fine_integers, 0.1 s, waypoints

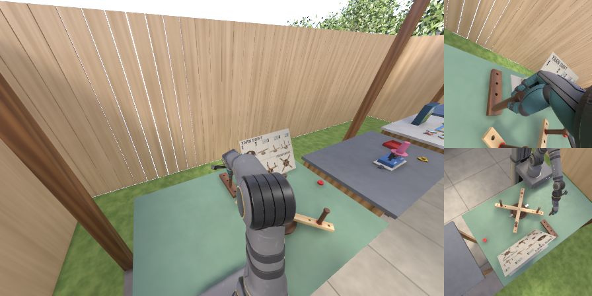R 511 -167 191, 1 -1 -100, 81 -59 1, 11, tips 12 27 104, 17 50 105, 4 50 105. Base. Camera 20 120 727, 75 -36 -55, -44 -90 0
51082,-16689,19145,27873,14242,94,1066,1219,2668,10402,1739,4984,10530,388,5003,10500,0,0,0

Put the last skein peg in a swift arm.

47914,-15701,20143,27988,14162,-13,0,1318,3865,10065,1680,4194,10281,416,4494,10301,60,76,0
